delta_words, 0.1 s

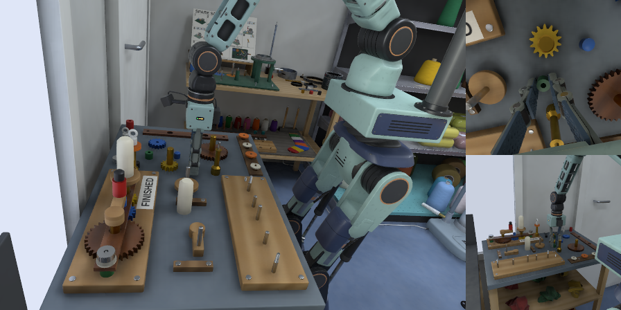R -44 423 733, 0 100 0, -14 0 99, 21. Base. Camera 447, 7 46 89, 99 -15 0

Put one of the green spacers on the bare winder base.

R right 1 up 14 near 1 close 11
